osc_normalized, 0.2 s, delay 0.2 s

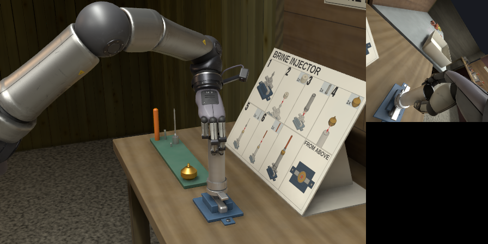R 473 -313 147, 0 1 -100, -57 -82 -1, 31, tips 12 16 105, 20 60 105, 5 60 105, -9 36 47. Base. Camera -136 -1048 541, 55 77 -34, 80 -59 -4

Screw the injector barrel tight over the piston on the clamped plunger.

[0.001, -0.004, -0.001, 0.001, 0.001, 0.681, -0.06, 0.000, -0.008, 0.000, 0.000, 0.009, 0.000, 0.000, 0.015, 0.000, 0.000, -0.007, 0.030, 0.000, 0.000, 0.000]
